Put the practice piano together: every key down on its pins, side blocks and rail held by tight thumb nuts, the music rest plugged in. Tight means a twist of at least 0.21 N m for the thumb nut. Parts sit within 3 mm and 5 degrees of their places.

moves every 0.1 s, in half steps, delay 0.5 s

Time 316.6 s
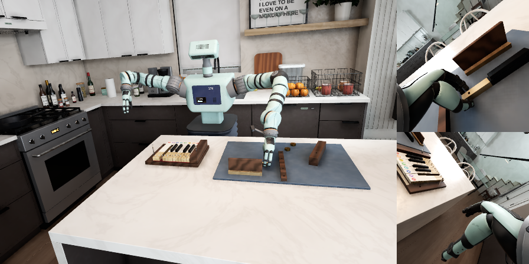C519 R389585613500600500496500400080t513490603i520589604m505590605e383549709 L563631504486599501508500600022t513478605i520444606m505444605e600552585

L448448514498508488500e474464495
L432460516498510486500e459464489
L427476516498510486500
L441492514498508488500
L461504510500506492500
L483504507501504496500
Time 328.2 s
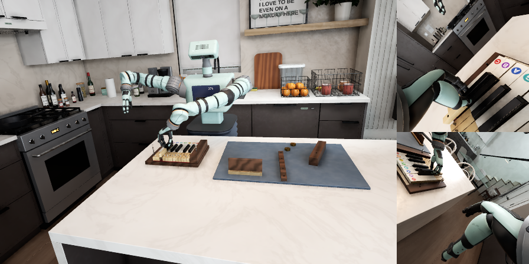C519 R389585613500600500496500400080t513490603i520589604m505590605e383549709 L448620549500600506597501475006t512470605i519452605m505451605e528570583

L504506505494500502500
L504504505494500502500
hold
L505498503
hold
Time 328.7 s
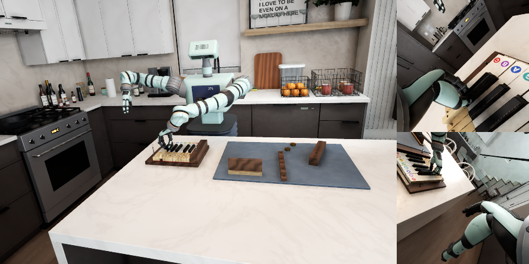C519 R389585613500600500496500400080t513490603i520589604m505590605e383549709 L448622550500600503597501476006t512470605i519452605m505451605e530572582

hold
hold
Lt500494498i500503499m500502499
L503496503t500501500i500501500m500501500
Li500499500m500499500
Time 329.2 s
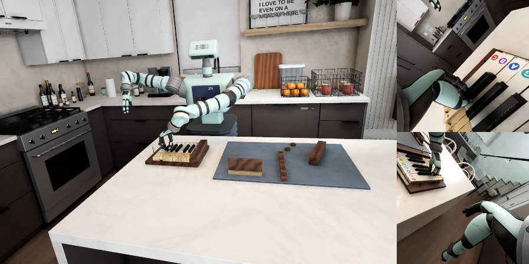C519 R389585613500600500496500400080t513490603i520589604m505590605e383549709 L449624550499600500597501475006t512470605i519452605m505451605e532572581

Lt500501500i500498500m500498500
Lt500501500i500497500m500497500
Lt500502500i500497500m500497500
Lt500504500i500496500m500497500
hold
hold
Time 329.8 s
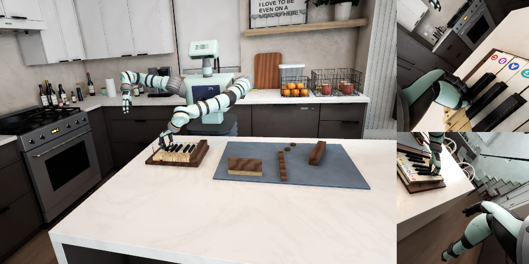C519 R389585613500600500496500400080t513490603i520589604m505590605e383549709 L449624550499600500597501475009t512472605i520450606m505450605e532572581

Lt501501500
hold
hold
L502480501
L502462501
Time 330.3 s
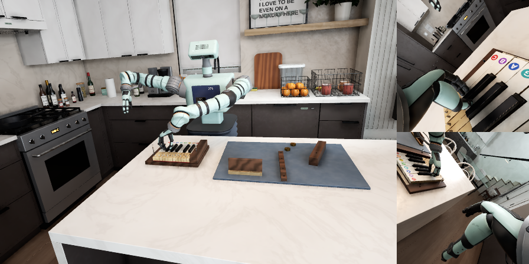C519 R389585613500600500496500400080t513490603i520589604m505590605e383549709 L449624550499600500597501475017t512476605i520446606m505446605e532572581

L503450503
L503444503
L503446503
L505456503
L505474503m501499500
hold
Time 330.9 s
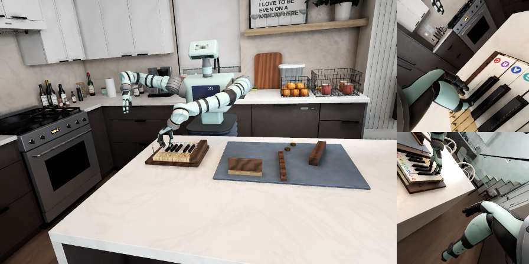C519 R389585613500600500496500400080t513490603i520589604m505590605e383549709 L448617550499600500597501475017t513476605i520446606m505446605e532569580

L502496501
hold
hold
hold
B500504500
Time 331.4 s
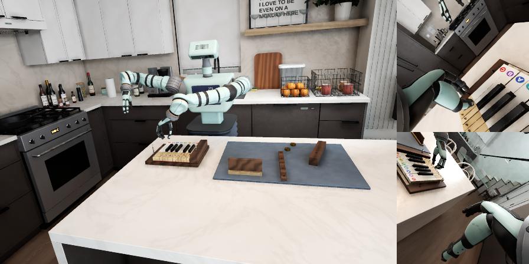C519 R389585613500600500496500400080t513490603i520589604m505590605e383549709 L449609550499600500597501475018t513476605i520446606m505445605e533564580

B500511500
B500519500
B500526500
B500534500
B500541500
B500547500
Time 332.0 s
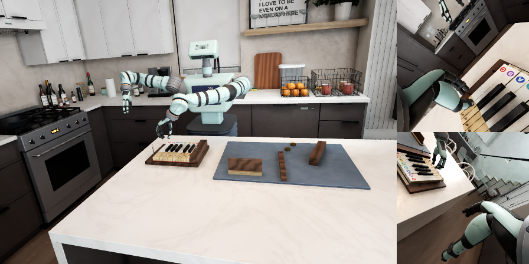C519 R389585613500600500496500400080t513490603i520589604m505590605e385549708 L449609550499600500597501475018t513476605i520446606m506445605e535564580

B500552500
B499558501
B499562501
B500565500
B500568500
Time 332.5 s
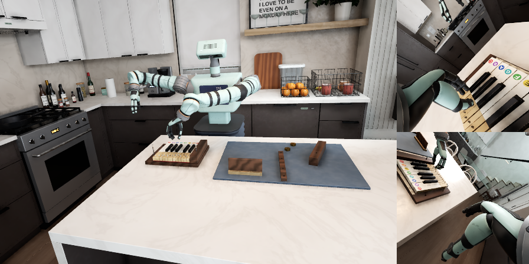C519 R407585607500600500496500400080t513490603i520589604m505590605e403549703 L467609544499600500597501475018t513476605i520446606m506445605e554564574

B500570500
B500571500
B500571501
B500570501
B500568500
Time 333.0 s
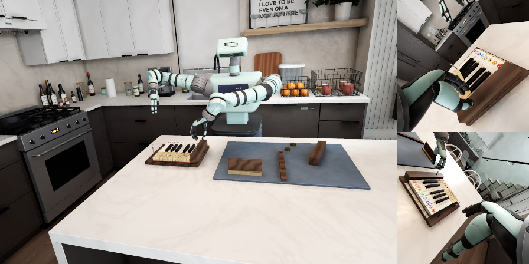C519 R439584598500600500496500400080t513490603i520589604m505590605e436549693 L499608535499600500597501475018t513476605i520446606m506445605e587564564

B499565500
B499563500
B500558500
B500552500
B500547501
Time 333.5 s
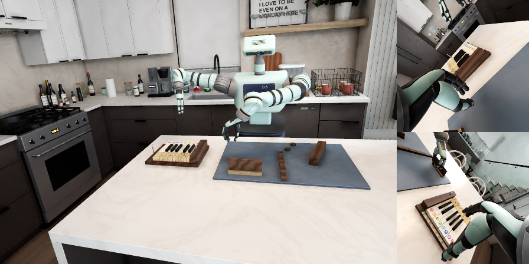C519 R476584586500600500496500400080t513490603i520589604m505590605e473549681 L536609523499600500597501476018t513476605i520446606m506445605e623564553

B500541501
B500534500
B500526500
B500519500
B500511500
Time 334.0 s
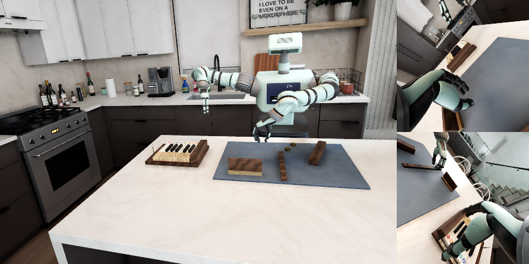C519 R507584577500600500496500400080t513490603i520589604m505590605e502549673 L567609514499600500597501476018t513476605i520446606m506445605e653564544

hold
hold
L511492507500502500500
L532488509500506500500t500506500i500494500m500494500
L558490512500510500500t500512500i500488500m500489500
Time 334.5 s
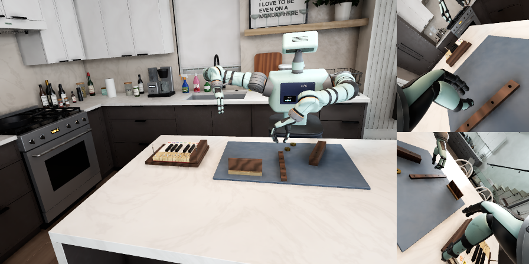C519 R522584572500600500496500400080t513490603i520589604m505590605e515549669 L582608510499600500597502476018t513476605i520446606m506445605e665564541

L574494516500514500500t500512500i500488500m500489500
L583496521500516500500
L590498523501518498500
L593498524501520498500e583498492
L593500524502520499500e580498497
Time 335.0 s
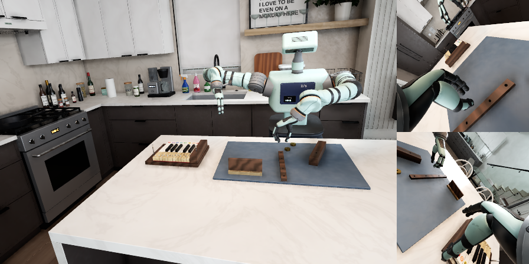C519 R521585573500600500496500400080t513490603i520589604m505590605e515549669 L585607511499600500596501473023t513478605i520443606m506443605e674563537

L593510524502520499500
L590518523501518498500
L577528519501516498500
L558536514501512498500
L534534509502508499500
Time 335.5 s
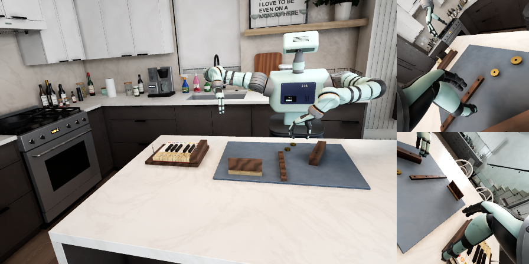C519 R521585573500600500496500400080t513490603i520589604m505590605e515549669 L608607516499600499591500458043t513488605i520433606m506433605e698563534

L516528506
L507514504
hold
L502498501
hold
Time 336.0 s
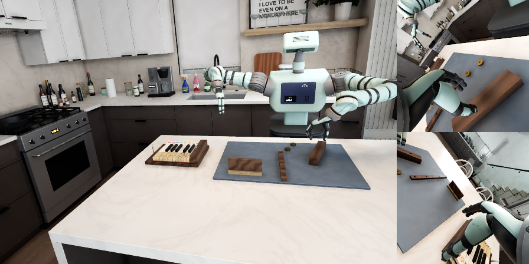C519 R522585573500600500496500400080t513490603i520589604m505590605e515549669 L628615521500600499584500446043t513488605i520433606m506433605e712568536

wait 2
L497508497
L493518492
L494524493499502498500
L497526497
L500524500
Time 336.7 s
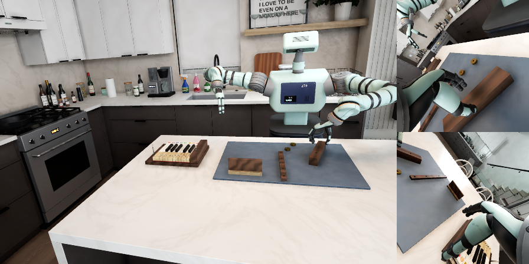C519 R521585573500600500496500400080t513490603i520589604m505590605e515549669 L629618521500600500584500445043t513488605i520433606m506433605e713569536

L502520501
L502510501
hold
hold
Lt500496500i500503500m500503500
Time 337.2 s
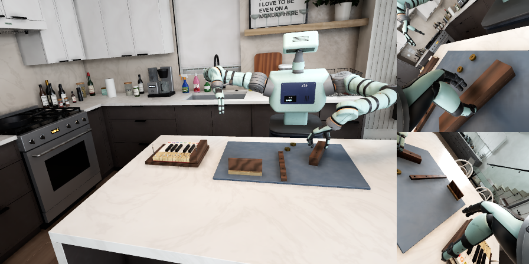C519 R521585572500600500496500400080t513490603i520589604m505590605e515549669 L627624519501600500583499444043t513488605i520433606m506433605e710574536

Lt500494500i500505500m500505500
Lt500494500i500505500
Lt500495500i500506500m500505500
Lt500498500i500506500m499500500
Lt500495499i500503499m500502499
Lt501488498i500504499m500505499
